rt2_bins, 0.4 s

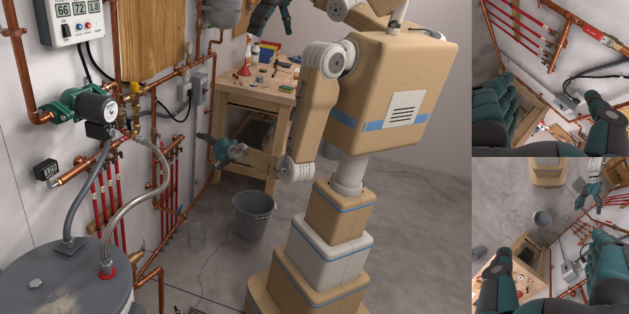R 638 38 1365, 0 0 -100, 0 100 0, 156, tips 0 -96 181, 43 93 184, 14 93 184, -14 93 184, -43 93 184. L 552 340 829, 92 15 -37, 21 60 77, 144, tips 0 86 181, 43 -83 184, 14 -83 184, -14 -83 184, -43 -83 184. Camera -725 928 1614, 75 -43 -50, -44 -89 10

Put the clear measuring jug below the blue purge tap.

0 128 128 128 128 128 128 0 128 128 128 128 128 128 128 128 128 128 128 128 128 128 128 135 107 109 49 161 155 20 128 128 128 128 128 128 128 128 128 128 128 128 128 128 128
